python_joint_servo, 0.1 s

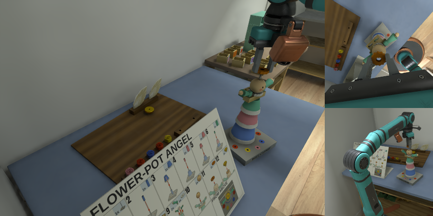R joints 4 -12 99 0 93 -144, 530 -31 313, -1 0 -100, -64 -77 0, 35. Base. Camera 309 607 586, 59 -56 -58, -68 -73 1
arm.servo_j([0.068, -0.202, 1.734, 0.004, 1.620, -2.511])
arm.gripper.move(0.035)
base.move(0.000, 0.000, 0.000)

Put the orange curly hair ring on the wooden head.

arm.servo_j([0.069, -0.204, 1.755, 0.004, 1.602, -2.512])
arm.gripper.move(0.029)
